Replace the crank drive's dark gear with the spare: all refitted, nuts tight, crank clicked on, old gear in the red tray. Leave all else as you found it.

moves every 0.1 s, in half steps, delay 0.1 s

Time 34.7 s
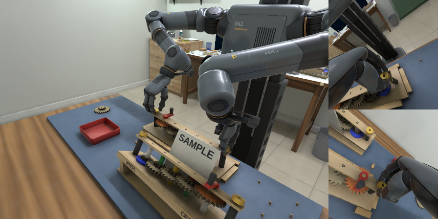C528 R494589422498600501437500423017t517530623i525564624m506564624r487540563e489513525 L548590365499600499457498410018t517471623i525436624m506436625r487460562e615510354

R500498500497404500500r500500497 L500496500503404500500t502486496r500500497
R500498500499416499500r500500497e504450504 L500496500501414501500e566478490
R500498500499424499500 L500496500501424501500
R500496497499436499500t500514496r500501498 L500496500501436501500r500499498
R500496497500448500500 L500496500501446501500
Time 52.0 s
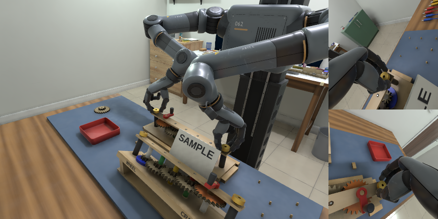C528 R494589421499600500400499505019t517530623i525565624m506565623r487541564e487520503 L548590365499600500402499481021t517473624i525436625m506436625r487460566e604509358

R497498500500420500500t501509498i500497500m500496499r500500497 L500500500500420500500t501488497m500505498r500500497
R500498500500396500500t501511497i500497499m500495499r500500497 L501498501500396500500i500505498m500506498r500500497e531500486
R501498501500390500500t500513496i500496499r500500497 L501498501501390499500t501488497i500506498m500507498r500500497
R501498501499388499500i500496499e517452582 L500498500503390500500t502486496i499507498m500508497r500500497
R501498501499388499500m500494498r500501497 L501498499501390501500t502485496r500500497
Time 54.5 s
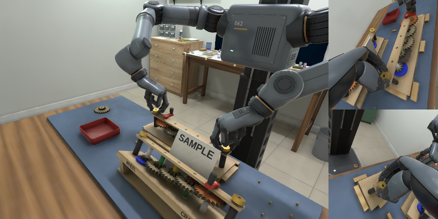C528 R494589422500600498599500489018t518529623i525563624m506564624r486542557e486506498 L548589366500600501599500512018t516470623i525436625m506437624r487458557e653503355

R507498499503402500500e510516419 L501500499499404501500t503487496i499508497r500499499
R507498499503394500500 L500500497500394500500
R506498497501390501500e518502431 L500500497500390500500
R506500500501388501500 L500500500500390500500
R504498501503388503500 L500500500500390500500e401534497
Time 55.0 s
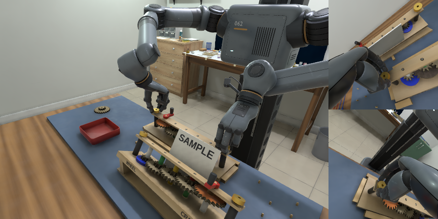C528 R494589421501600498568501573018t517530623i525565624m506564624r486543556e490508481 L548589365499600501549500587018t517472623i525437624m506438624r486457556e639516352

R504498501503410503500 L500498500499412499500
R504498501503454503500 L501498501497454497500
R504498501501486501500
hold
hold
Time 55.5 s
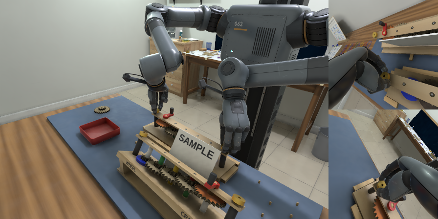C528 R494589421501600499523501597018t517530623i525565624m506564624r486543556e491508477 L548589365499600500499500600018t517472623i525438624m506438624r486457556e628519353

R503500503i500495498
hold
hold
L499498501
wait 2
Rt500510497i500496499m500496498 Lt502488497i500505499m500505498
Rt500504499i500499500m500498499 Lt501495499i500502499m500502499
Rt500499500i500501500m500501500 Lt500501500i500499500m500499500
R503500503501508501500t500499500i500501500 L501500501500508500500i500499500m500499500
R503500503501546501500t500499500i500502500m500502500e497500506 L500498500500546500500t500502500i500499500m500499500e535476496
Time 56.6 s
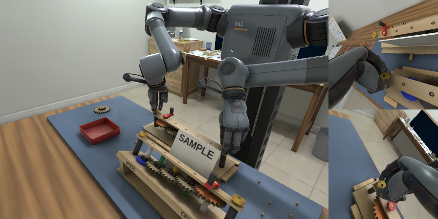C528 R494589421501600499525501597021t517528623i525566624m506565624r486543556e491508478 L547589365499600500502500600021t517473623i525436624m506436624r486457556e628519353

R501498504500586500500t500498500i500502500m500503500 L500498500500586500500t500502500i500498500m500498500
R500496503500606500500t500495500i500505500m500505500r500499501 L503498503500604500500t500505500i500495500m500494500r500501501
R500498503501610499500t500494500m500505501r500499505 L506498503500610500500t500505500i501494500m500494500r500501505
R500500503501610499500i500502501r500497506e483492562 L504498501501610501500t500503500m500495500r500503506e582452514
R500500503500608500500t500498500r500498507 L503500500501608501500r500502507
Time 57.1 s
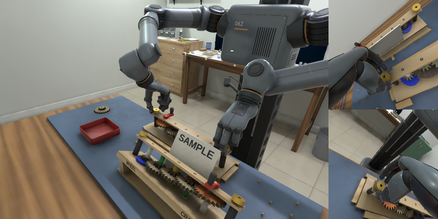C528 R495589422500600499592500539032t516522624i526571624m506571625r487542561e488508488 L548589366500600500581500559032t517479623i526430624m506430624r487458560e649509353

R499498501499596499500r500499505e490482575 L503498500501596501500t500499500r500501505
R499498501499584499500i500501500r500500504 L503498500501584501500r500500504
R499498501499574499500i500501500 L503498497501574501500
R500500503499560499500 L501498496501560501500
R500502503500548500500e501484538 L500498497500546500500e462448501
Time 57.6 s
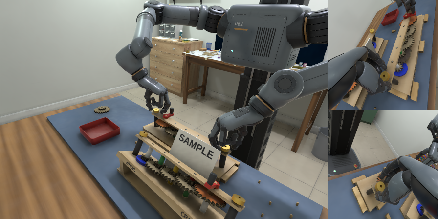C528 R494588421499600498594500466033t516521624i526572625m506571625r487540566e486504506 L548589366499600500599501488032t517478623i526429624m506429624r487460566e650497355

R500502500500542500500 L500500497499542499500
R500500500499542499500 L500500497499540499500e473486499
R500500503499544499500 L499500501500542500500e493526493
R499498501500556500500 L501500504501556499500i500499500e497552489
R500498500501568501500 L503500500501570499500
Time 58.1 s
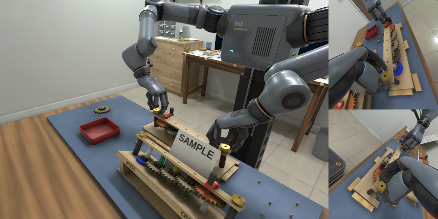C528 R494588422499600499570500429033t516521624i526572625m506571625r487540567e488499514 L548589365499600499585500448032t517478623i526429624m506429624r487460566e644497354

R500500500500568500500e513456527 L501500501501570499500
R500500500497556500500 L500498503500558500500
R500500500497544500500 L500498500500544500500
R501498501500538500500 L500500500501538499500
R503498500500536500500e503500517 L500502500501536499500
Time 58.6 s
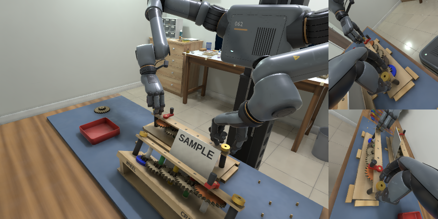C528 R494588421499600499527499404033t516521624i526572625m506571625r487540567e490490518 L548589365499600500549501413033t517478623i526428624m506429624r487460566e637505352

R504500499499534499500 L501502499500536500500
R501502501499540499500 L500500500499540499500
R499502501500554500500 L499500501499552499500
R497500500500564500500 L500500500499564499500
R499500499499572501500 L500500500500572500500e439514504
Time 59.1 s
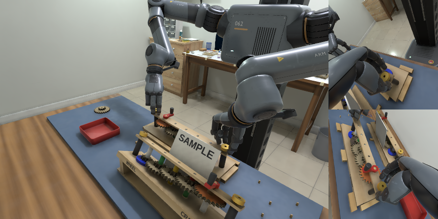C528 R494589422499600500482500402033t516521624i526572625m506571625r487540567e490501526 L548589365499600500505500400033t517478623i526428624m506429624r487460566e627509352

R500500497499588501500 L500500497500588500500
R500500497499602501500 L499502499497602500500e424508517
R499500499499608501500 L497502500497606500500e425494519
R499500499500610500500 L499500499499608499500
R500502500500610500500 L499500499499608499500e448492518
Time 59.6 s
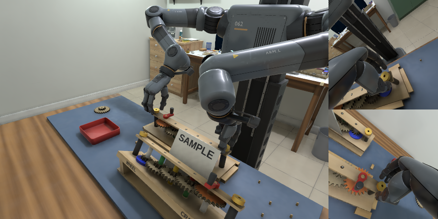C528 R494589421499600499410499456033t516521624i526572625m506571625r487540567e487513515 L548589365499600501424499436033t517478623i526428624m506429624r487460566e608511356

R501502499501598501500 L500502500497600500500
R504500499504564501500e500522435 L500502500497566500500
R503500500503530500500 L500500500497530500500
R500500500501510501500
L501500501499502499500
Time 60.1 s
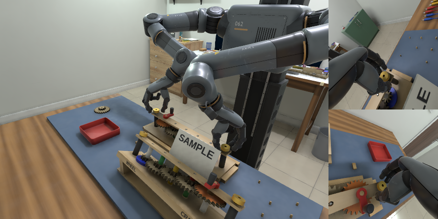C528 R494589421499600499400499506033t516521624i526572625m506571625r487540567e487518502 L548589365499600500402499482033t517478623i526428624m506429624r487460566e604510358

hold
hold
hold
Rt500501500i500498500m500499500 Li500499500
R501498501t500506500i499494500m500494500 Lt500494500i500504500m500506500
Rt500511500 L499500499501498501500t500490500i499510500m500510500
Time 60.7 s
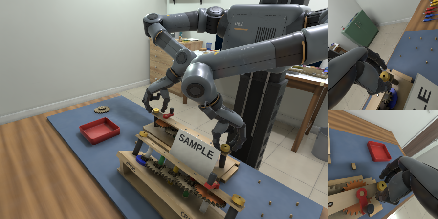C528 R494589421498600500400499505030t517523624i526570625m506569625r487540567e487518502 L548589365499600500402499482031t517477623i526429624m506430624r487460566e604510358

R500498500t500505500i499494500m500494500 Lt500493500i499510500m500505500
Rt500504500i499494500m500494500 Li500504500m500505500
R500500500501498499500t501503499i500497499m500498499 Li500499500m500502499
R500500500501490499500t501509497i500495498m500496498r500500498 L500500500500492500500t501492498i500502499m500504498r500500499
R501500499500454500500t501511497r500500497 L500500500500454500500t501488496i500505498m500506497r500500497
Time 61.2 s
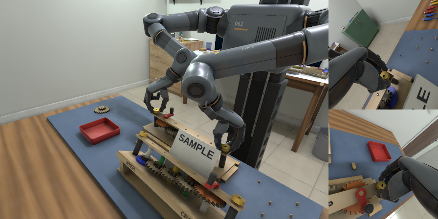C528 R494589421499600500400499502019t517528624i525564625m506564625r487540566e487518503 L548589365499600500402499479020t517471624i525435624m506435625r487460566e604510358

R501500499500414500500m500496498e500464574 L501500501500414500500t501487496m500507497e521502490
R501498501499394499500t501512497i500494499m500494498r500500497 L501498501500394500500i500506499r500500497
R501498501499390499500t501514497r500500497 L501498501500390500500t501486496m500508498r500500497
R503498500500390500500t502515496i499493498m500493498e516456575 L503498500501390501500e565492477
R503498500497392500500t502516496r500500497 L501498501501392501500r500500497
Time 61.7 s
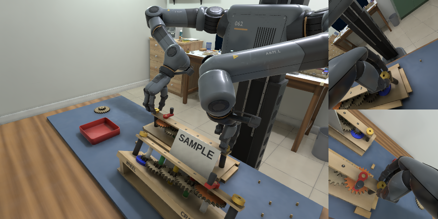C528 R494589421498600501438499422018t516529623i525564625m506564625r487540561e489508523 L548589365499600499459499409018t517470623i525436624m506436625r487460561e615510354

R501498501499404499500m500493497 L499498501503406500500m500507497
R501498501499416499500r500501497 L500498500501418501500t502486496r500499497e562484491
R501498499499426499500 L500498500501426501500
R501498499499440499500 L500496500501440501500
R499498499500452500500r500501498 L500498500501454501500r500499498
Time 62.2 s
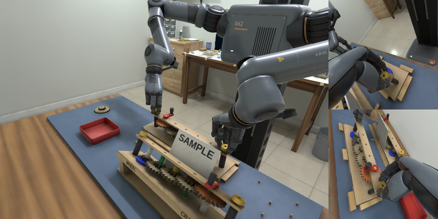C528 R494589422499600499508499400018t516529624i525563624m506564624r487541558e490496524 L548589365500600500532500405018t517470623i525436624m506437624r487459558e632506352

R499498499500458500500e499466465 L499498501500460500500
R499498499500460503500 L499498501500460500500
R501498499501458501500 L499498501499458501500
R501498499503446500500 L500498500499448501500e534472506
R503498500501432499500 L500498500500434500500
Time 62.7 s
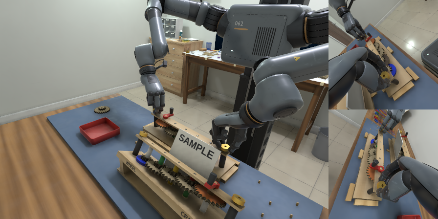C528 R494589422498600499548500412018t517529624i525563624m506563624r486542556e489494517 L548589365500600499568500427018t517470623i525436624m506437624r486458556e641501353

R503498500501426499500 L499498499500428500500e525452511
R504498499501434499500 L499498499499436501500
R504498499501446499500 L499498499499448501500
R504498499501452499500 L501498499501454501500
R504498499501454499500 L500498500501456501500e531524500
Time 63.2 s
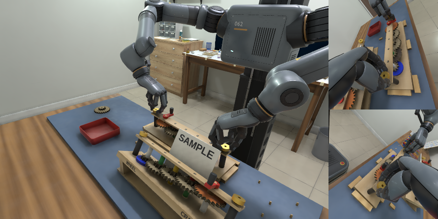C528 R494588422499600498588500452018t517529624i525563624m506563624r486542556e487503509 L548589365500600500596500473018t517470623i525436625m506437624r486458556e646492355

R504500499500452500500t500515495r500501500 L500500500501454501500
R506498500501442501500e498512451 L501500501500442500500
R506498500503430500500 L500498500500430500500
R504498499503420500500 L499498499499422501500
R504498499501408501500e508514426 L499498499499408501500
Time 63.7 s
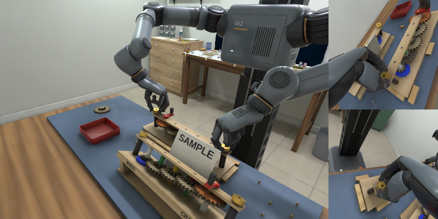C528 R494589422500600498600500508018t517528623i525563624m506563624r486543556e487508496 L548589366501600501595499530018t517470623i525436624m506436624r486458556e652505354

R504498499501396501500 L499498499500396503500
R504498499501390501500e515508425 L497500497499392501500e428538487
R504498499503390503500 L497500497500390500500
R504498499503388503500e515496448 L497498497499388499500
R503498500504398501500 L499500499499400499500
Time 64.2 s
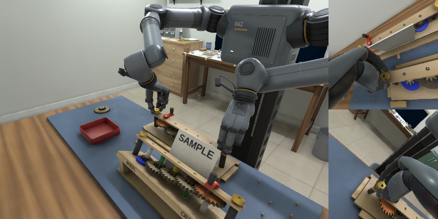C528 R494589422501600498548501588018t517529623i525563624m506562624r486543556e490508480 L547589366498600501525499597018t517471623i525437624m506437624r486458556e635516352

R503498500501440501500 L499500499499442499500
R503498500501478501500 L500498500500480497500
hold
hold
Rt500511497i500495499m500497499 Lt501490498i500504499m500504499
